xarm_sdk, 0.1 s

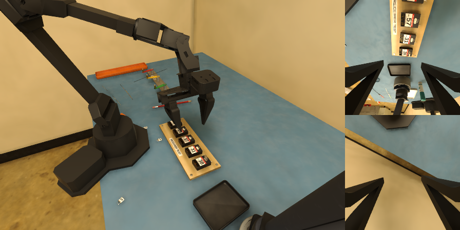R 299 -467 199, 2 2 -100, 4 100 2, 66. L 139 233 133, -21 -28 -94, 84 -54 -2, 66. Camera -192 62 452, 65 46 -61, 54 -84 -5
right.set_servo_cartesian([298.9, -467.4, 199.0, 178.7, 1.3, 177.7])
right.set_gripper_position(850)
left.set_servo_cartesian([139.3, 233.0, 133.2, -178.5, 20.3, 57.8])
left.set_gripper_position(850)

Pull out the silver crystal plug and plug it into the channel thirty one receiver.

right.set_servo_cartesian([298.8, -467.6, 199.0, 178.7, 1.3, 177.7])
left.set_servo_cartesian([137.2, 230.7, 129.2, -178.5, 20.3, 57.8])
